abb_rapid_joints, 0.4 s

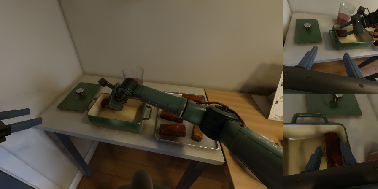R joints 65 1 -75 70 -130 52 -19, 568 159 841, 43 54 -73, 90 -17 40, 45. L joints -20 37 46 134 83 -75 157, 374 352 959, 75 -43 -49, -50 -87 -1, 65. Torso joints 330. Base. Head 0 40. Camera 115 0 1268, 77 0 -64, 0 -100 0
T_ROB_R: MoveAbsJ [65.1,1.2,-74.8,70.1,-129.8,52.0,-19.1], vmax, fine, tool0;
T_ROB_R: g_MoveTo 45.5;
T_ROB_L: MoveAbsJ [-20.3,37.2,46.3,134.1,83.1,-74.7,156.8], vmax, fine, tool0;
T_ROB_L: g_MoveTo 65.3;
Set_torso [330.4];
Set_base [0.0,0.0,0.0];
Set_head [0.0,39.9];

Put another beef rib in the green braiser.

T_ROB_R: MoveAbsJ [70.4,5.5,-71.1,78.2,-124.6,60.4,-17.3], vmax, fine, tool0;
T_ROB_R: g_MoveTo 48.5;
T_ROB_L: MoveAbsJ [-20.3,37.3,46.2,134.2,83.0,-74.7,157.0], vmax, fine, tool0;
Set_base [-0.2,0.0,0.0];
